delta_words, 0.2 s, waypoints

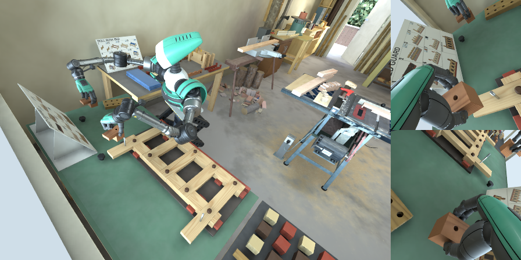R -558 749 1038, -1 100 -1, 76 0 -65, 39, tips 15 19 124, 24 73 126, 6 73 125, -10 41 57, -21 41 52. L -278 649 674, -1 100 -1, 84 1 -54, 38, tips 15 -22 124, 24 -75 125, 6 -75 125, -10 -43 56, -22 -42 50. Base. Camera 849, 11 65 75, 99 -16 0

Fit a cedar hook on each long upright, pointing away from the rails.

R right 38 up 28 near 28 tipright 1 close 15t502518497i499490498m500492498r499501499l500500500 L right 0 close 15t502472492i499514497m500514496r500500500l501501501 B500500500
